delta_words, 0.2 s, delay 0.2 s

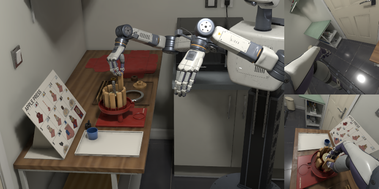R -145 811 1823, 18 96 -20, -68 -2 -73, 6, tips 15 37 125, 24 58 126, 6 59 125, -10 43 56, -22 42 51. L 139 642 1299, 0 100 0, 59 0 81, 96, tips 15 12 123, 21 -106 124, 4 -106 125, -13 -107 122, -28 -104 102. Base. Camera 1059, -2 46 89, 100 4 0

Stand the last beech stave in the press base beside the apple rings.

R down 48 tipaway 0 close 6t504526489i497486495m500488495r500499500l501500500 L right 0 B500500500
